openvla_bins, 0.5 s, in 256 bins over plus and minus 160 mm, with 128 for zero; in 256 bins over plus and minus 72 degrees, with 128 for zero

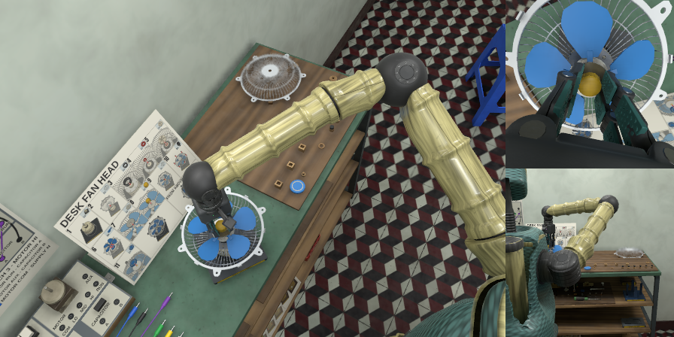R -86 146 1128, 10 51 85, -92 39 -12, 27. Base. Camera 1201, -11 -51 -85

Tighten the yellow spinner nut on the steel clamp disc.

128 129 128 139 180 215 50 128 128 128
